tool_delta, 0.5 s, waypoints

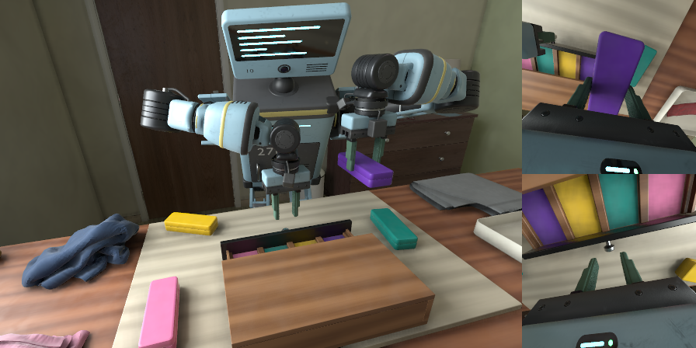R 48 368 596, 0 100 1, -97 0 -23, 40. L 238 239 597, 0 100 0, 98 0 21, 58. Base. Camera 1277, -2 39 92, 100 5 0

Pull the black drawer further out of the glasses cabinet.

R502502556500500501500 L500500499500500501495 B500500500
